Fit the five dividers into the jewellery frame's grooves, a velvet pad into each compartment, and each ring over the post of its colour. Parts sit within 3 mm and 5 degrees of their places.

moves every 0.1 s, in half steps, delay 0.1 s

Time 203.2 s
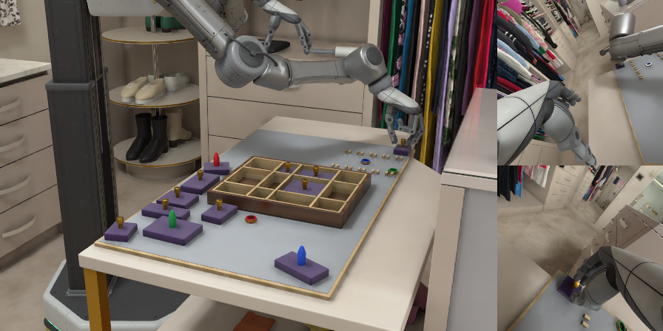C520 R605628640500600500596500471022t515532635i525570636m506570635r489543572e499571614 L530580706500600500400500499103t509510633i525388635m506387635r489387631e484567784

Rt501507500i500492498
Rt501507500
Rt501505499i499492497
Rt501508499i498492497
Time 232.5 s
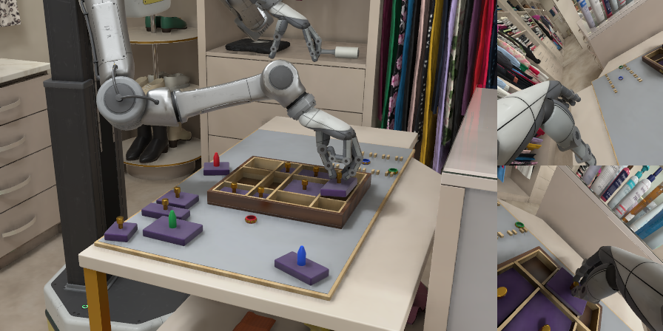C520 R552619557508599490596489475009t517541635i526564635m506570635r489543571e437585571 L534580681500600500402500519103t509510633i525388635m506387635r489387631e505567766

R500506500506500505500
R504506495510500507500
R504508495510500507500
R502506496509500506500
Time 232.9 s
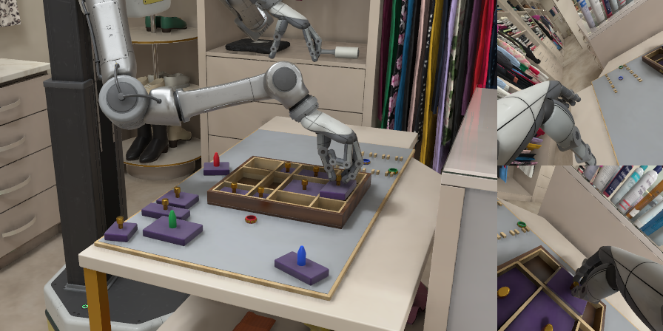C520 R552620557504600495597495475009t517541635i526564635m506570635r489543571e438585571 L534580681500600500402500519103t509510633i525388635m506387635r489387631e505567766

R500508497506500505500
R500508497504500502500
R500508500
R498508501
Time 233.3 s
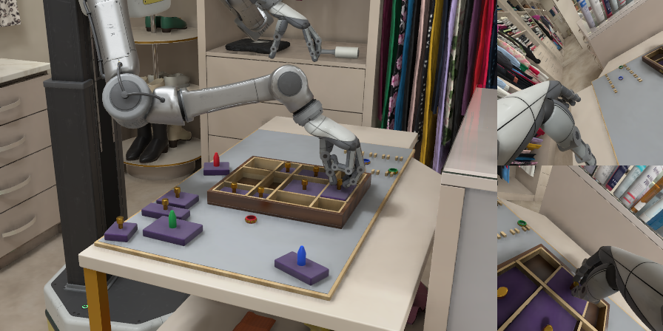C520 R552623556501600500597499475009t517541635i526564635m506570635r489543571e440583570 L534580681500600500402500519103t509510633i525388635m506387635r489387631e505567766

R498510501
R498510501
R498510501
R497506502
